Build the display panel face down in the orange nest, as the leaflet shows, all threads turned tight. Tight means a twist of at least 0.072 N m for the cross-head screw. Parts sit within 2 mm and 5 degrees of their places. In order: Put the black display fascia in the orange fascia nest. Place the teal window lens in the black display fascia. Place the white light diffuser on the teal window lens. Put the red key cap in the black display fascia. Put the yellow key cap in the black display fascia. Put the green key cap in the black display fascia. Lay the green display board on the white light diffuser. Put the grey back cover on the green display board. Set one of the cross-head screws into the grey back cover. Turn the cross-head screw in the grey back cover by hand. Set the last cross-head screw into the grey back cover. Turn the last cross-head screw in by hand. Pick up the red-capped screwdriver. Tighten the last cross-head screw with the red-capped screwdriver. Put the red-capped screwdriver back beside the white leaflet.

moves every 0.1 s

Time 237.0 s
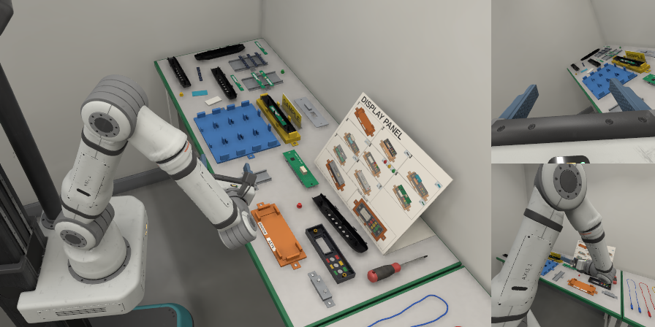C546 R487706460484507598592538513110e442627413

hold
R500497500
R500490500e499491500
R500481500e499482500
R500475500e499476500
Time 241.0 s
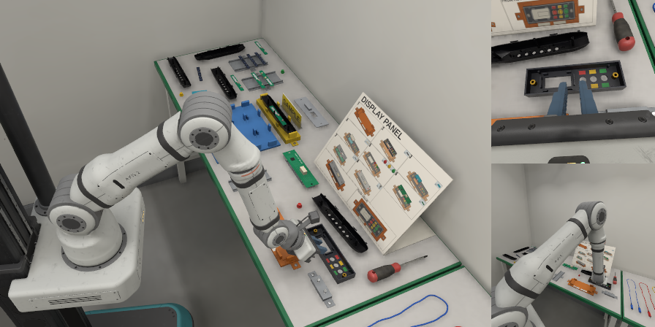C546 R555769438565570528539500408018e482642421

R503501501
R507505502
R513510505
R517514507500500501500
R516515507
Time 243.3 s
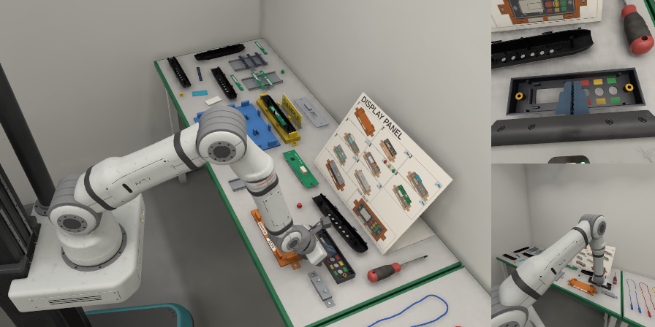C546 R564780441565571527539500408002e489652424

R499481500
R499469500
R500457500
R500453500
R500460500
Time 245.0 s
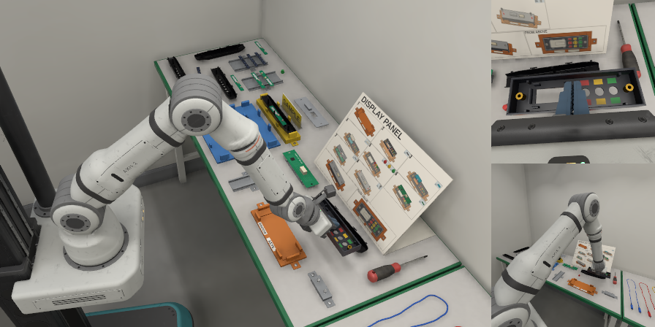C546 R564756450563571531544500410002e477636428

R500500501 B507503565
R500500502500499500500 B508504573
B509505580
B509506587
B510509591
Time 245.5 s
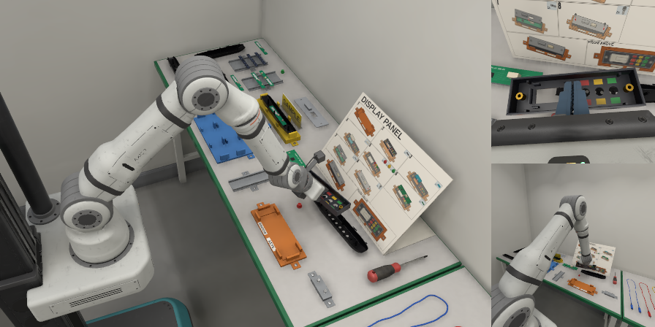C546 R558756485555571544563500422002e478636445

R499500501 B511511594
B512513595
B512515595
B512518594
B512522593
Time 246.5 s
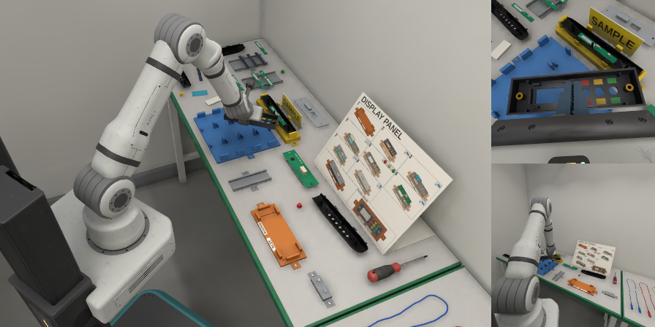C546 R502756571519571567596500473002e461636492

B518538582
B517540576
B515542571
B514544563
B512547553
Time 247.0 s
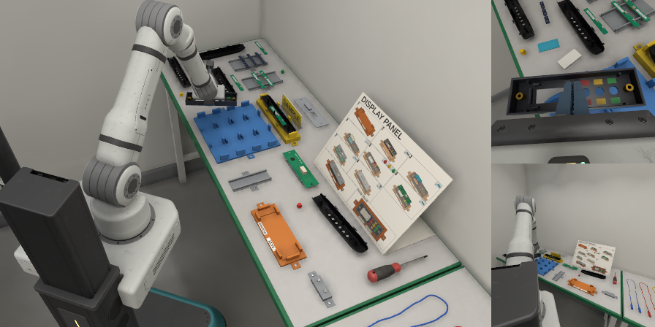C546 R465756597500571570600499500002e447636510

B510548545
R501499499 B508550537
B507552528
R501500500 B505553520
B503553511
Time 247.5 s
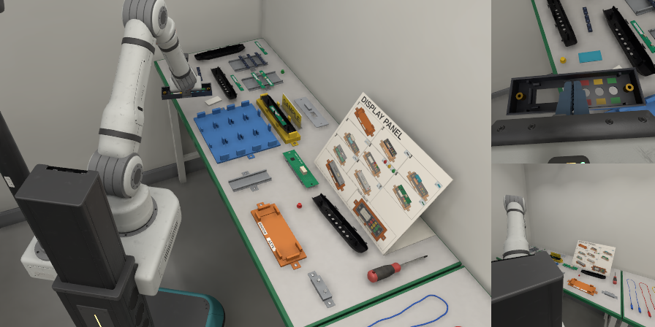C546 R442756608490571569599499515002e437636519

B501554501
R501500500 B502555493
R501499499 B506555493
R500500500500501500500 B514555489
B522555486
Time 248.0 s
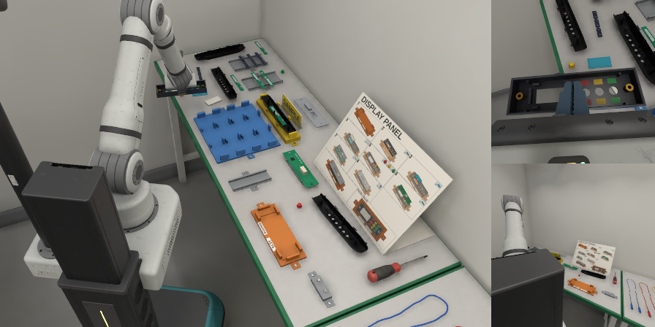C546 R438756612488571569598499518002e435636523

B528554484
B534554483
B539553482
R501499500 B544553482
B546552482
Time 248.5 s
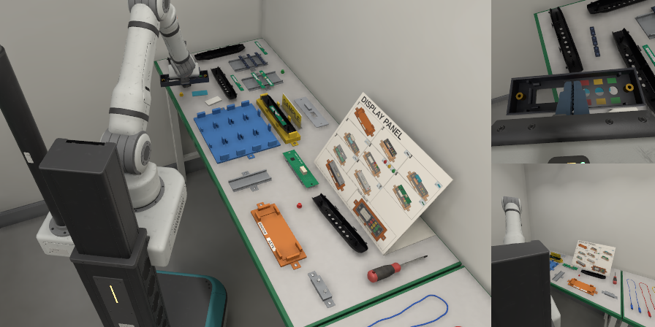C546 R439756631488571569598500518002e437636542

B548551482
B548551482
B548550482
B545550482
B542549482
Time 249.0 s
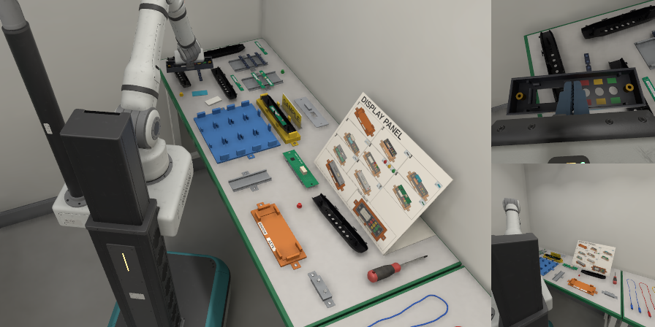C546 R442756656488571569598500518002e440636566

B537549481
B531549481
B523548481
B516548481
B508548481
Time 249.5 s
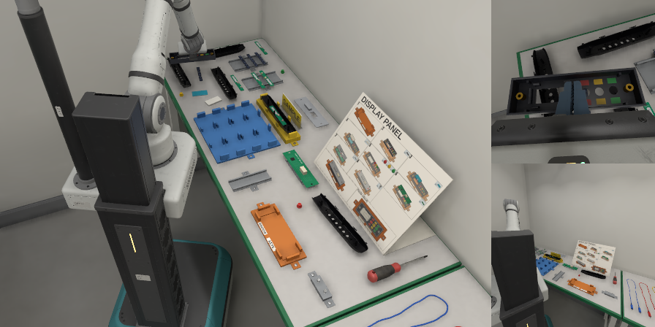C546 R443756671487571569598500518002e441636581

hold
hold
hold
hold
R499500500
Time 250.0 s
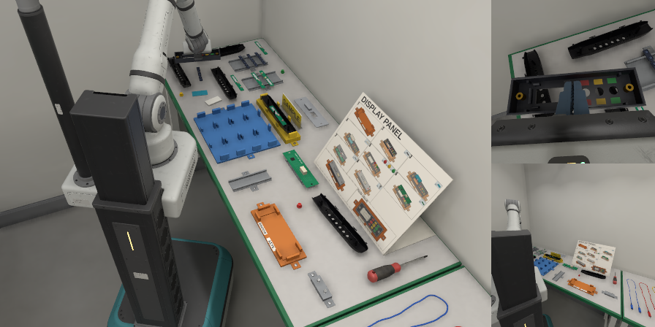C546 R448756671490571569599500515002e444636581

hold
hold
R500497500 B500500500
R501492499
R505485498
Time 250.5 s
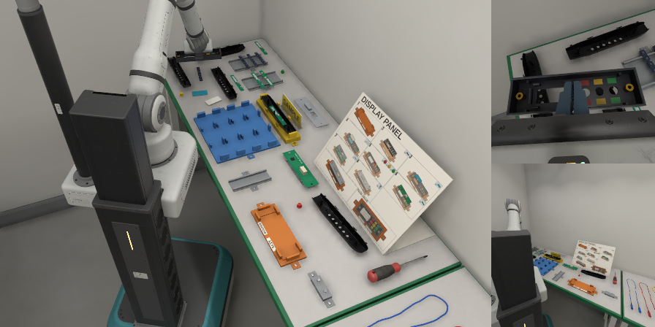C546 R450755671490571569599500515002e444635581

R512480495500502500500
R526479488501504499500
R541483483501505499500
R554487476501507498500
R558489472501508498500
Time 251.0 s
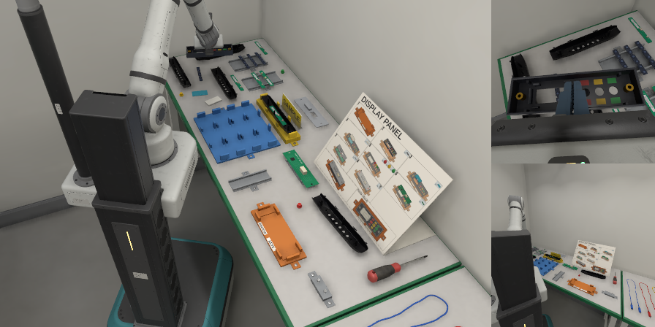C546 R465746664496571571600498508002e450629572

R558490468501508498500
R557491466501508498500
R555491464501508498500
R553491462501509498500
R550491459500509498500
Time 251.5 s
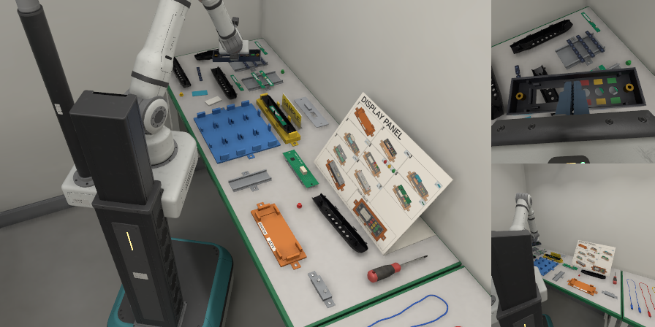C546 R494742646508569572600495493002e460624560

R548492457500509498500
R545492456500508497500
R543492455501508497500
R539492453500508498500
R537492452500509498500
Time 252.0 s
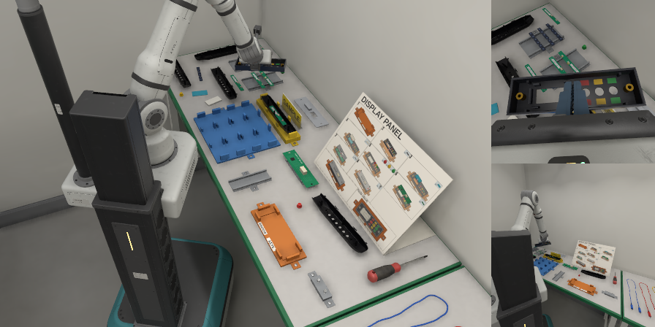C546 R517738624521568570597491479002e467620547

R534492451500509498500
R532492450500508498500
R529493449500508498500
R527493449500509497500
R523493448500509497500
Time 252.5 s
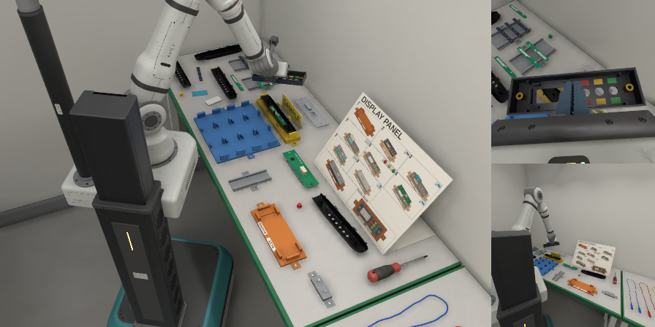C546 R532734598534566567593488465002e469617534

R521493448500508498500
R518494447500508498500
R516496446499509498500
R516501444499510499500
R516508442499510501500
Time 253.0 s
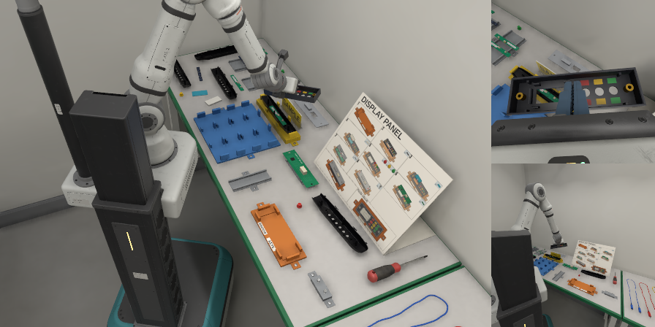C546 R542732571546565560586485451002e469614522

R516516440499510502500
R514520438498510502500
R510521436499510502500
R506520436499510503500
R502521437500511503500
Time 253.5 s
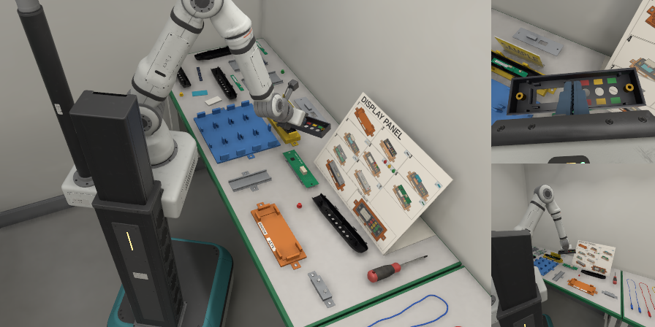C546 R548741539553568551577487437002e477617509

R499520439500511503500
R496520440500511502500
R493519440500510503500
R489518441500510503500
R486518443501511502500
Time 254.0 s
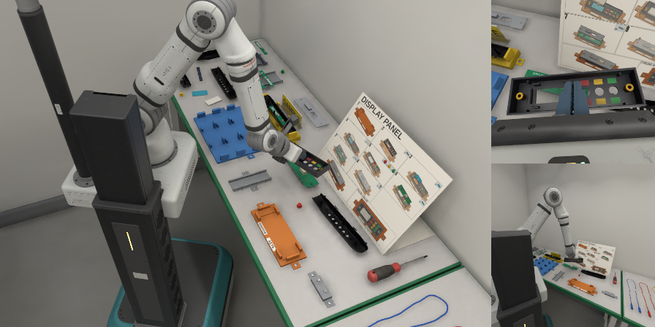C546 R545751508558570542565492424002e481622493

R482518445501511502500
R479518447502511502500
R476517449502510502500
R475516451502511502500
R473516454502511502500
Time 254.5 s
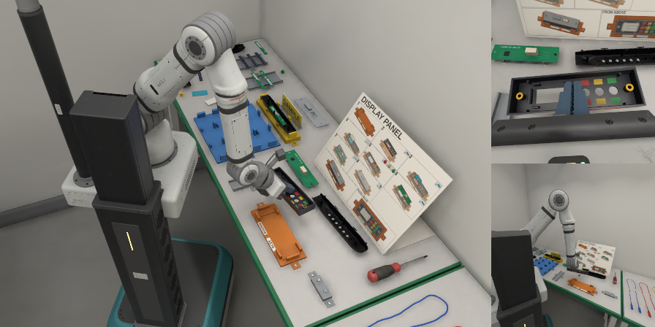C546 R534760481563571533550496413002e480628473

R472516458502510501500
R476516467502508501500
R483516476501506501500
R491513488
R496509496
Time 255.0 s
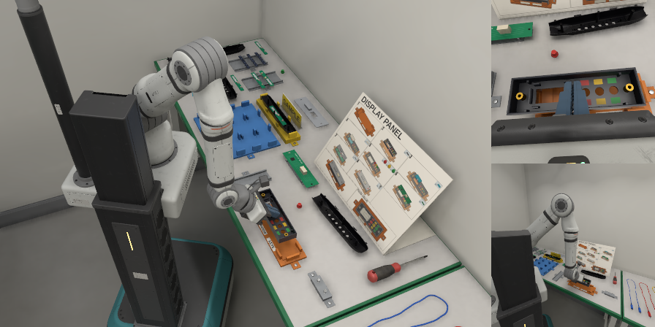C546 R524768466565571527538500408002e477634459

R499504499500501500500
R500502500
hold
hold
R501500498
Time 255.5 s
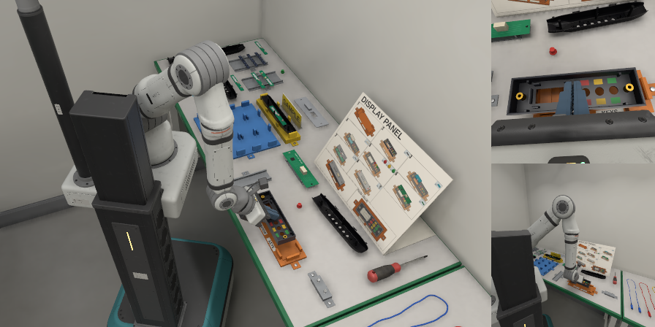C546 R524769466566571526537500407002e477635458

R503501495500499500500
R505503491
R506504489501499501500
R506505488501499501500
R505505489
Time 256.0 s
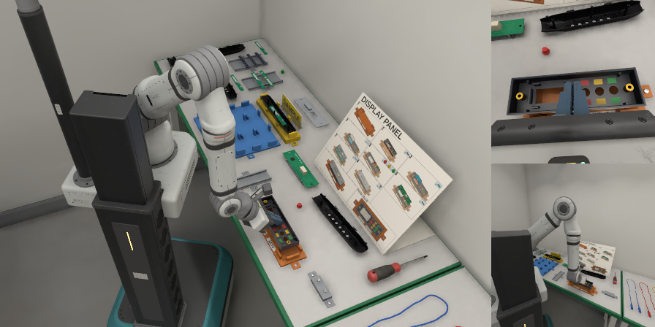C546 R526771461565571528539501408002e478637456

R504506493500499500500
R502507496
R501507499
R500508500
R500507500
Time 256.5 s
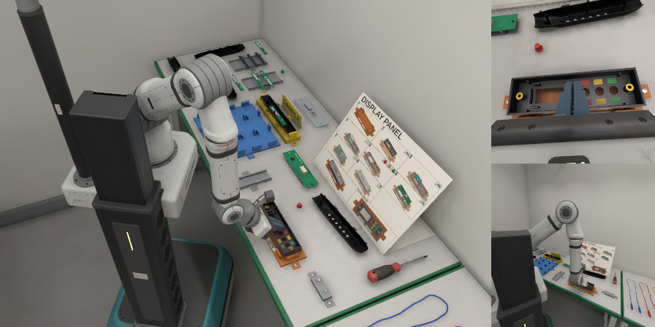C546 R527774459564571529540501408002e479641453

R500507500
R500505500
R500503500
R500501500
R500500500500500500511
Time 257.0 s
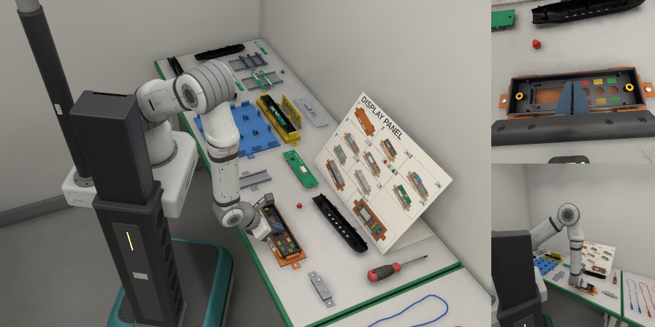C546 R527777459564571528540501408002e481643452

hold
hold
hold
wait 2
R500497500
R500493501
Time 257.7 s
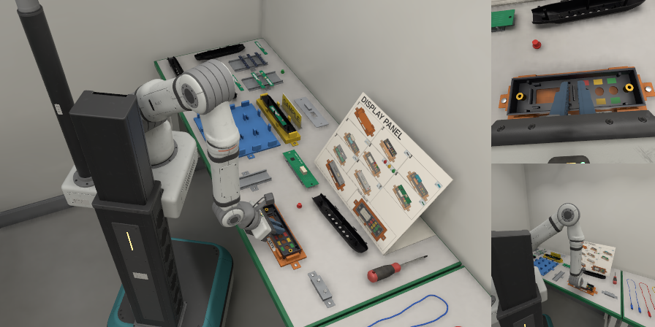C546 R527776459564571529540501408013e480643452

R502485504500499500500
R505478510500498499500
R512474523500495498500
R518476537500492498540
R523480549500490497540
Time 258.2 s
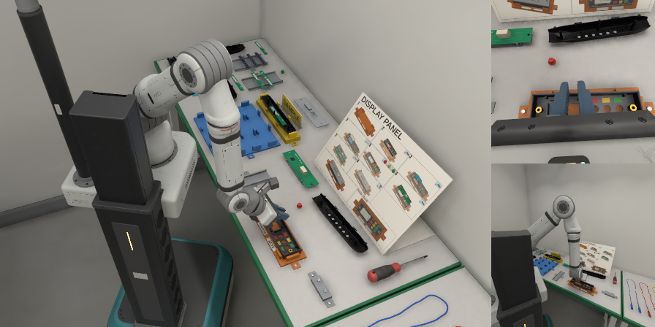C546 R532766468564570532546500411013e480634462

R524483556500489496540
R521485560500488496540
R518486562501488496540
R513489563501488497540
R508492564501487498537
